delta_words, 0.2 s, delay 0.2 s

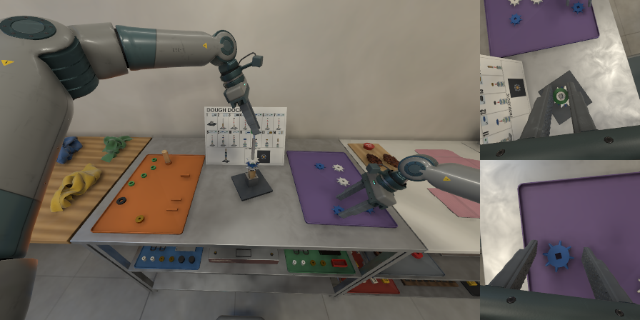R 396 544 374, -40 91 14, 33 0 95, 74. L 56 287 517, 42 91 -4, -11 0 -99, 24. Base. Head 1 40. Camera 589, 0 64 77, 100 0 0

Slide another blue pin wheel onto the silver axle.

R right 1 down 25 tipaway 0 L down 38 close 3 B500500500 E501500
